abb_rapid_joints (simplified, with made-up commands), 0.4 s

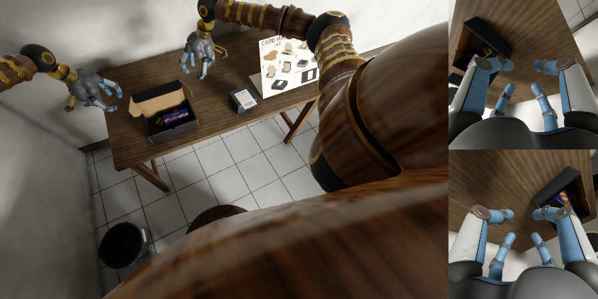R joints 47 77 -94 81 87 -70 -54, 803 -255 1009, 11 27 -96, 4 96 28, 61, tips 0 -41 179, 41 0 179, 0 41 179, -40 0 179. L joints 35 86 -107 75 102 -57 -57, 827 158 998, 9 -29 -95, 7 96 -29, 62, tips 0 41 179, 41 0 179, 0 -40 179, -41 0 179. Torso joints 460. Base. Camera 93 -29 1682, 36 -20 -91, -47 -88 0
T_ROB_R: MoveAbsJ [47.5,76.8,-93.8,81.4,86.9,-69.8,-54.1], v10, fine, tool0;
T_ROB_R: g_MoveTo 61.5;
T_ROB_R: Set_thumb [0.0,-40.6,179.1];
T_ROB_R: Set_index [40.9,-0.1,179.1];
T_ROB_R: Set_middle [-0.4,40.5,178.8];
T_ROB_R: Set_ring [-40.5,-0.1,178.6];
T_ROB_L: MoveAbsJ [35.0,86.3,-107.4,75.0,101.8,-57.2,-57.5], v10, fine, tool0;
T_ROB_L: g_MoveTo 61.5;
T_ROB_L: Set_thumb [0.0,40.7,178.6];
T_ROB_L: Set_index [40.8,-0.4,178.8];
T_ROB_L: Set_middle [-0.1,-40.4,179.1];
T_ROB_L: Set_ring [-40.7,0.2,178.7];
Set_torso [460.1];
Set_base [0.0,0.0,0.0];

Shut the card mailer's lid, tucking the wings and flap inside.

T_ROB_R: MoveAbsJ [47.7,76.3,-94.4,81.3,86.1,-69.0,-54.1], v30, fine, tool0;
T_ROB_R: g_MoveTo 61.2;
T_ROB_R: Set_thumb [0.0,-41.3,179.0];
T_ROB_R: Set_index [40.3,-0.3,178.9];
T_ROB_R: Set_middle [0.3,40.1,179.2];
T_ROB_R: Set_ring [-40.6,-0.1,178.6];
T_ROB_L: MoveAbsJ [33.7,86.3,-107.2,73.1,102.3,-58.6,-59.6], v20, fine, tool0;
T_ROB_L: g_MoveTo 61.3;
T_ROB_L: Set_thumb [0.0,40.8,178.6];
T_ROB_L: Set_middle [-0.2,-40.4,179.1];
T_ROB_L: Set_ring [-40.1,0.2,178.8];
Set_base [0.0,0.1,0.0];
